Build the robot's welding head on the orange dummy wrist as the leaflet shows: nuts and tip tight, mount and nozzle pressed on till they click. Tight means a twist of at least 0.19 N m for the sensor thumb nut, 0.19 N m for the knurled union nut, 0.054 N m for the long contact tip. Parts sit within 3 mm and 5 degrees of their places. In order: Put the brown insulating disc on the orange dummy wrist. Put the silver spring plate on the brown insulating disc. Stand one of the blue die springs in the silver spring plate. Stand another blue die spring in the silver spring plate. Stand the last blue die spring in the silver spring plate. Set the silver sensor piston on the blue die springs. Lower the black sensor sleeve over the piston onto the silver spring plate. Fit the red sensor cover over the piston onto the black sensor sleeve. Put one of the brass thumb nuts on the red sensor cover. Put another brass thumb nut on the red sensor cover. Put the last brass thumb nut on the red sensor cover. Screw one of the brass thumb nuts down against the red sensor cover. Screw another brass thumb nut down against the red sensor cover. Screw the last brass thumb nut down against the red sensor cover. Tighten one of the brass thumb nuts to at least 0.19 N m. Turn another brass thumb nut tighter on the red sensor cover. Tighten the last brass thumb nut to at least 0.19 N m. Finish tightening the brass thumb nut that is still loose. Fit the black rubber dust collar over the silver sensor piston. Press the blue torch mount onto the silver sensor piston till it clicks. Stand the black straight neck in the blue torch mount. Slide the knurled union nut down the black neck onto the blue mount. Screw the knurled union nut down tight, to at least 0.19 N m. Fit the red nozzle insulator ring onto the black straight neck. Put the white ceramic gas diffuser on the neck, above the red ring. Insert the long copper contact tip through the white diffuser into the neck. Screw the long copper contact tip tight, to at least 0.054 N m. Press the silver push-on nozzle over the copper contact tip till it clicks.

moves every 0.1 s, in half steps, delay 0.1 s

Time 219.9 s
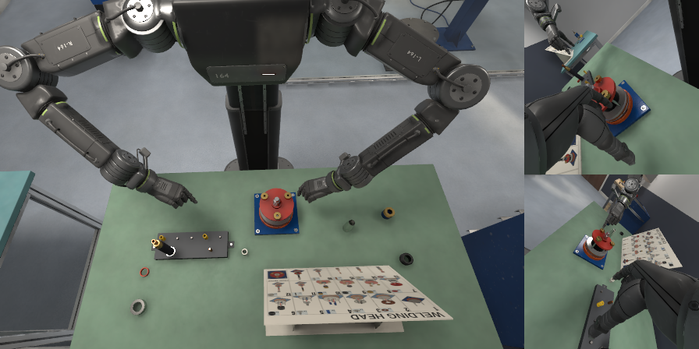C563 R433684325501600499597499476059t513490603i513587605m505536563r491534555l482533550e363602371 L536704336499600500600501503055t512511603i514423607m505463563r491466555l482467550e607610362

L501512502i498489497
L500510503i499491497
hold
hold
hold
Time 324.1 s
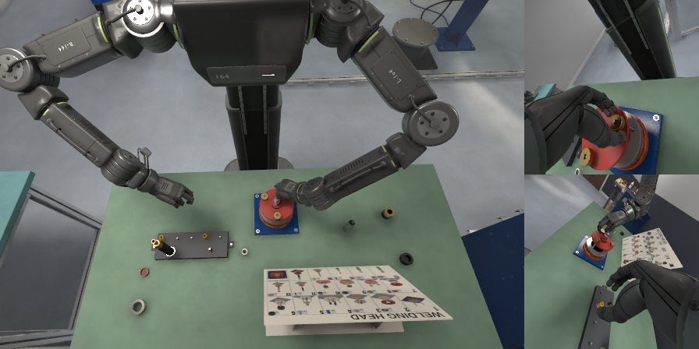C563 R434683325500600500597500476037t512515605i520564605m505564606r491534555l482533550e363603372 L517704335500600500578500437033t513484604i520438605m506437605r492466556l482467550e588617341

L516500488500516500500
L509500492500528500500m500504500
L505502493500538500500i499506499
L503502495500546500500i499508499m500507499
L503502495499548498500i499509499m500509499e461500470
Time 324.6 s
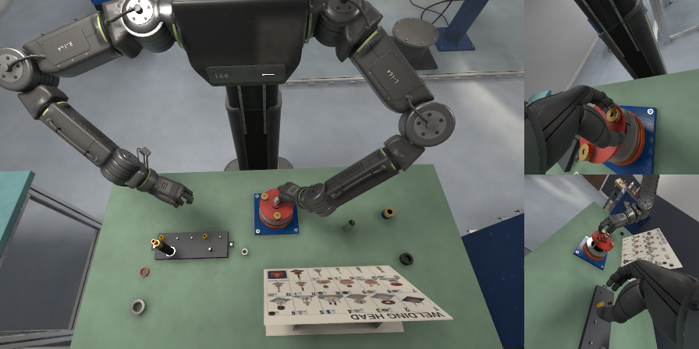C563 R433683326500600500597500476037t512515605i520564605m505564606r491534555l482533550e363603371 L519705333500600501570501428039t513484604i521432606m506432606r492466556l482467550e587617340

L503500495497550500500i499510499m500510498
L502500493497550500500i499511499m500510498
L502500493499550498500i498511498m500511498
L501502492499550498500i498512498m500512497
L501500492499550498500m500513497
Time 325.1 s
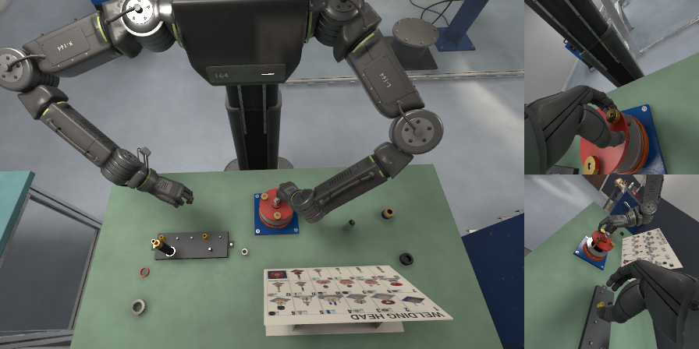C563 R434683326500600500597500476037t512515605i520564605m505564606r491534555l482533550e363603371 L518705333499600500542501409038t513484604i520434606m505433606r492466556l482467550e580618335

L499500490499550498500i499512498m500513497e455496473
L499500490499550498500i499512498m500514497e456494474
L496500490499550498500i499513498e454494474
L496500490497550500500m500515496e452496475
L496500490497552500500i498513498e451488474
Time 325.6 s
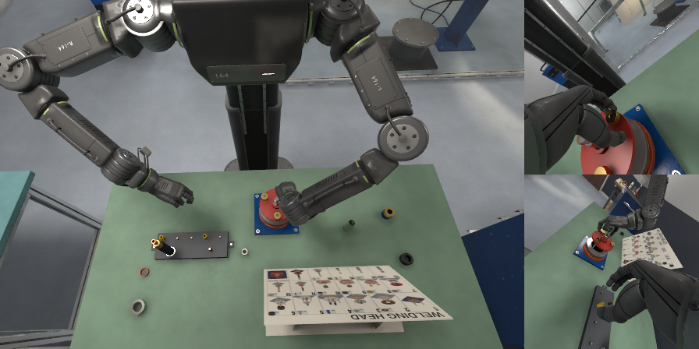C563 R434683326500600500597500476037t512515605i520564605m505564606r491534555l482533550e363603371 L517705333500600501510501401036t513484604i520436605m505434606r492466556l482467550e571618331

L496500490498550501500m501515496e445480471
L496500490498548501500i498514497m501516495
L495500488497542500500
L495500488497534500500m500516495
Lm500517495
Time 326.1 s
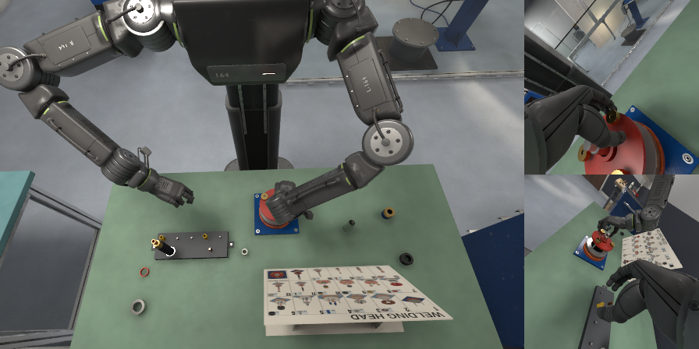C563 R434683326500600500597500476037t512515605i520564605m505564606r491534555l482533550e363603371 L516705333499600501477501403035t513484604i520437605m506435606r492466556l482467550e563615326

hold
hold
Li498513497
Lm499518494
hold
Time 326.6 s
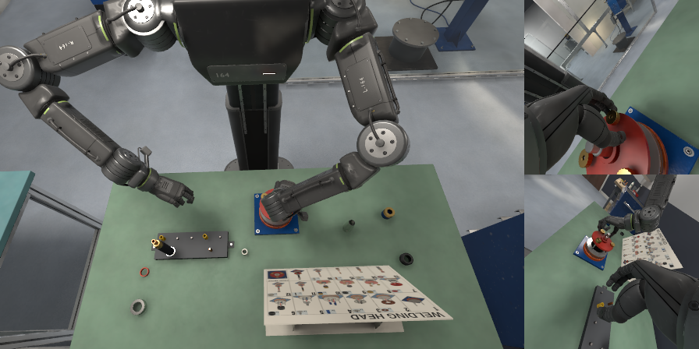C563 R434683326500600500597500476037t512515605i520564605m505564606r491534555l482533550e363603371 L516705333500600501469501405035t513484604i520437605m506435606r492466556l482467550e560615326

L499500490t500503500i498510498m499516495
L500500506
L503500519m500515495
L503498521i499509498
L502498514i500505499m501510496
Li500502499m501506497
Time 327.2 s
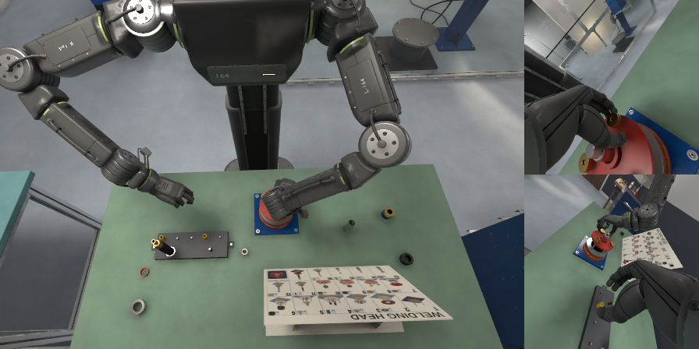C563 R434683325500600500597500476037t512515605i520564605m505564606r491534555l482533550e363603371 L517705335500600500468500405031t513486604i519443604m505443604r492466556l482467550e562615326

Li500499500m501503498
Li500497500m500501499
Li500496501m500498500
Li500494501m500497501
Lt500502500i501492501m500493502
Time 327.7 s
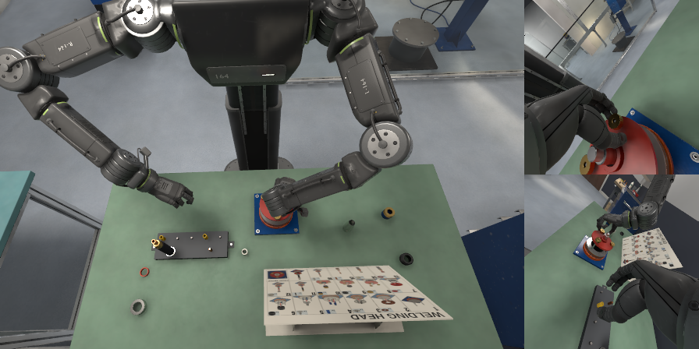C563 R434683326500600500597500476037t512515605i520564605m505564606r491534555l482533550e362603372 L517705336500600500468500405031t513487604i519441604m506444602r492466556l482467550e562615326

Lm499491502
Lm499492502
hold
hold
L501500502500498500500t500496500i500503500m500503500
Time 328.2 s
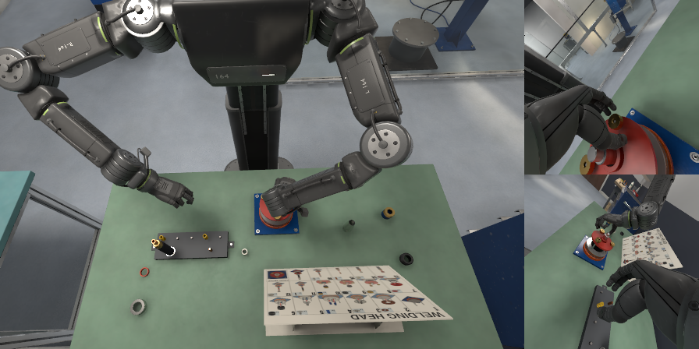C563 R434683326500600500597500476037t512515605i520564605m505564606r491534555l482533550e363603372 L517705336500600500469500405042t512488604i520433605m505434605r492466556l482467550e562615326

L501500502500480500500i500501500m500502500
L503500503500458500500t501491499i499503500m500504499r500500499l500500499
L503500503500426500500t500499500i499500500m500501500r500500499e552502521
L503500503500400500500t500495500i500503500m500503500
L503498503500382500500t500501500m500501500r500500501
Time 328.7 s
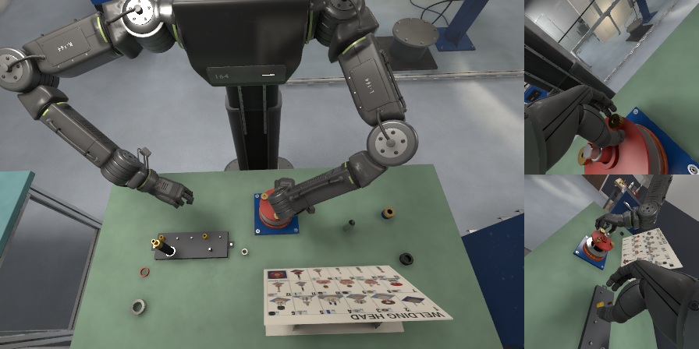C563 R434683326500600500597500476037t512515605i520564605m505564606r491534555l482533550e363603372 L517705336500600500493500400034t513483604i519436605m505437605r492466555l482467550e566616328

L503498503500378500500t500497500m500502500r500500501e587500546
L501498502500392500500t500502500m501500500l500500501
L504498499500414500500m500499500
L514498488500446503500m500499500
L521498479
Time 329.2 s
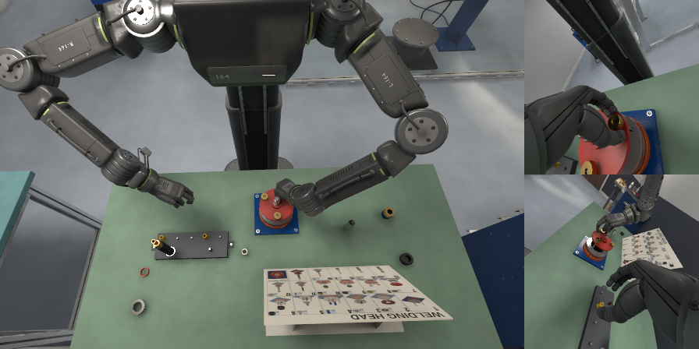C563 R434683326500600500597500476037t512515605i520564605m505564606r491534555l482533550e362603372 L517705336501600500561499421032t513483604i520438605m505438605r492466556l482467550e581615335

L520500480500496503500
L512500487500512500500
L506500489500526500500m500504500
L503500492499536498500m500506499e466500476
L502502493500544500500i499507499m500508499e462498475
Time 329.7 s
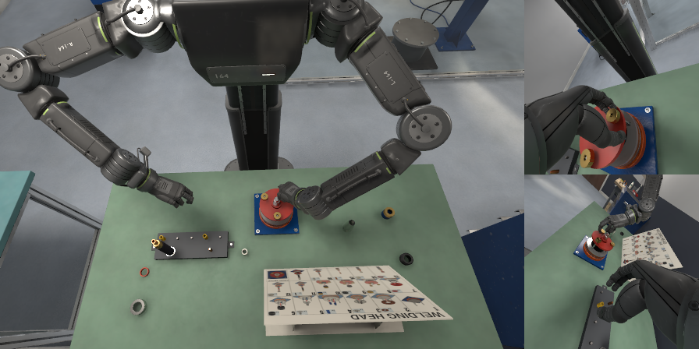C563 R434683326500600500597500476037t512515605i520564605m505564606r491534555l482533550e362603372 L519705333500600500560500420038t513483604i521433606m505432606r492466556l482467550e584616337

L502502493499548498500i499508499
L502502496500550500500i499510499m501510498
L500500494499550498500i499511499m501510498
L500500494499550498500i499511499m501511498
L499500493499550498500i499511498m500512497
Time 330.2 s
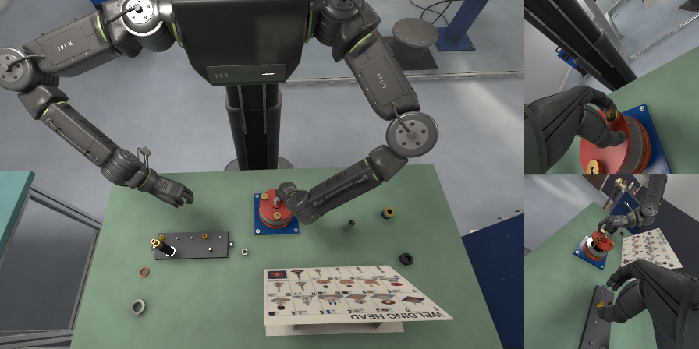C563 R434683326500600500597500476037t512515605i520564605m505564606r491534555l482533550e363603371 L518705333500600501532501405037t513483604i520434606m505433606r492466556l482467550e576616333

L499500493500552500500i499511498m500513497
L498500491500552500500i498511498e453496477
L496500490497550500500m500514496e453494477
L495500491497550500500i498511498e455494478
L495500491497550500500i499511499m500515496e459496483
